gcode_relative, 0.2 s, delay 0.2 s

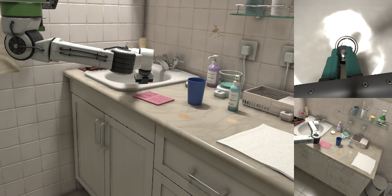R 942 63 756, 16 36 -92, 91 -41 -1, 16. Camera 41 -1123 1204, 59 74 -31, 79 -61 4

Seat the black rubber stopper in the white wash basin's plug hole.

G91 G1 X1.2 Y1.0 Z-10.7 A0.0 B0.0 C0.0 S0.0
